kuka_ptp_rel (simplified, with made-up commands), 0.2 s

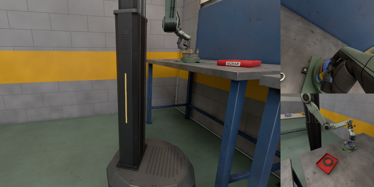R joints -92 29 80 -37 -99 71, 174 609 963, 0 0 -100, 98 22 0, 5, tips 23 39 128, 24 72 131, 8 54 76, -14 51 67. Torso joints 746. Base. Camera 151 -890 942, -24 94 -26, 97 25 1

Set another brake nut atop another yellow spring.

GRIP(7.0)
SET_thumb({thumb_x 0.0, thumb_y -1.3, thumb_z 0.1})
SET_index({index_x -0.1, index_y 1.1, index_z 0.3})
